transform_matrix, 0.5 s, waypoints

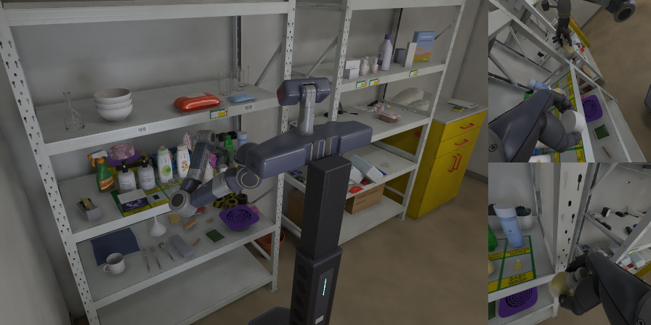R 428 -275 112, 29 35 -89, 77 -64 -1, 37, tips 15 20 124, 24 72 125, 6 72 126, -10 43 56, -22 42 51. L 416 154 162, 17 4 -99, -28 96 0, 36, tips 15 -20 124, 25 -71 125, 5 -70 125, -10 -43 56, -22 -41 51. Base. Camera -834 814 942, 75 -47 -47, -53 -85 0
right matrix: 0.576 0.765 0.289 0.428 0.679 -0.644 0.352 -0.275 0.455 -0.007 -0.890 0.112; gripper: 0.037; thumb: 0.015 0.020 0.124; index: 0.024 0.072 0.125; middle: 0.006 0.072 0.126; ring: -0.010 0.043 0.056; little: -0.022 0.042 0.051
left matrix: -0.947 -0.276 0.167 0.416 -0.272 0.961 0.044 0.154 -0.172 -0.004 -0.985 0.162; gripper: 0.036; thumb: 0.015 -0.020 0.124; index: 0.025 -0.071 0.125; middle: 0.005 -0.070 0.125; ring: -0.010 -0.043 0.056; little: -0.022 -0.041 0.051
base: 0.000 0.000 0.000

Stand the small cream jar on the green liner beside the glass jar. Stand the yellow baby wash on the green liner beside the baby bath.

right matrix: 0.549 0.792 0.267 0.435 0.715 -0.610 0.342 -0.255 0.434 0.003 -0.901 0.109; gripper: 0.023; thumb: 0.016 0.046 0.117; index: 0.023 0.059 0.122; middle: 0.006 0.060 0.122; ring: -0.011 0.043 0.056
left matrix: -0.939 -0.301 0.164 0.433 -0.297 0.954 0.050 0.163 -0.172 -0.002 -0.985 0.155; gripper: 0.022; thumb: 0.017 -0.045 0.118; index: 0.022 -0.059 0.122; middle: 0.006 -0.057 0.121; little: -0.021 -0.042 0.051
base: 0.000 0.002 0.000
